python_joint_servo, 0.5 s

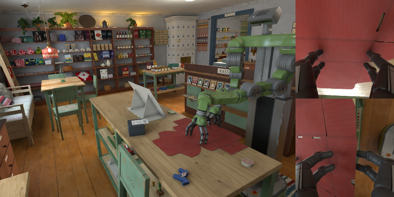R joints -23 -37 50 97 24 -105 -126, 446 -89 -5, 41 1 -91, -91 -1 -41, 50, tips 18 -33 132, 18 33 132, -18 33 132, -18 -33 132. L joints -18 30 45 17 24 -94 -42, 690 21 20, 24 -1 -97, -2 100 -2, 110, tips 18 63 146, 18 -63 147, -18 -62 146, -18 62 147. Torso joints 700. Base. Camera 1427 818 607, -44 -85 -29, -88 47 -5
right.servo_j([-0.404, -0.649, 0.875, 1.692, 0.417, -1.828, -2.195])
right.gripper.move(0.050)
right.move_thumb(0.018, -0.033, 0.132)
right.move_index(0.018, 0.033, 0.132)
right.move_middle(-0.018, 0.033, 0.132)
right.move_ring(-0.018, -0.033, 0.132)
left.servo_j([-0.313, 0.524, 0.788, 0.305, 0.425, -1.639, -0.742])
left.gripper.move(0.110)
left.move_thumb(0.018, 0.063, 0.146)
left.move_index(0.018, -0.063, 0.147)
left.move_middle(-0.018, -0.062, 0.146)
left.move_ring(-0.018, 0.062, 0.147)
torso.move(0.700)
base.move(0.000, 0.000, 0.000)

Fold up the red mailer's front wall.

right.servo_j([-0.364, -0.576, 1.047, 1.630, 0.562, -2.079, -2.129])
right.gripper.move(0.051)
right.move_thumb(0.018, -0.034, 0.133)
right.move_index(0.018, 0.033, 0.133)
right.move_ring(-0.018, -0.033, 0.133)
left.servo_j([-0.320, 0.532, 0.762, 0.302, 0.400, -1.620, -0.739])
left.gripper.move(0.095)
left.move_thumb(0.018, 0.058, 0.147)
left.move_index(0.018, -0.060, 0.148)
left.move_middle(-0.018, -0.063, 0.146)
